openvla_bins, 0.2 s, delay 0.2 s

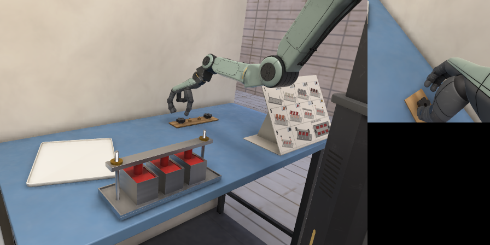R -18 -55 1268, -9 93 34, -89 -23 39, 48, tips 20 22 149, 31 90 150, 8 90 150, -13 48 80. Base. Camera 448, 6 -94 -33

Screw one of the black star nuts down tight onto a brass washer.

128 128 129 128 128 128 107 128 128 128 128 128 128 128 128 128 128 128 128 128 128 128
